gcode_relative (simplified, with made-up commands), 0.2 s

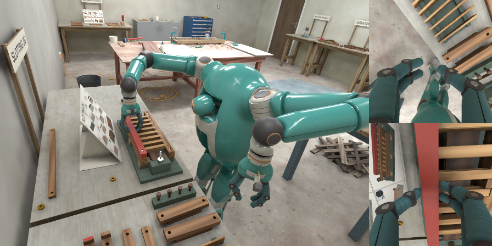R 447 -160 112, -4 0 -100, -100 0 4, 27, tips 0 -23 145, 12 21 147, -12 21 146. L 259 469 213, 0 0 -100, 76 -65 0, 25, tips 0 22 146, 12 -21 147, -12 -21 146. Base. Camera 653 785 721, -40 -76 -51, -90 42 8

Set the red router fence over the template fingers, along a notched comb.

T1 G91 G1 X-0.1 Y0.1 Z4.0 A0.0 B0.0 C0.0 S33.1
T1 M100 (thumb) 0.0 -3.6 0.2
T1 M100 (index) 0.0 3.5 0.2
T1 M100 (middle) 0.0 3.5 0.3
T2 G91 G1 X0.0 Y0.0 Z0.0 A0.0 B0.0 C0.0 S25.3
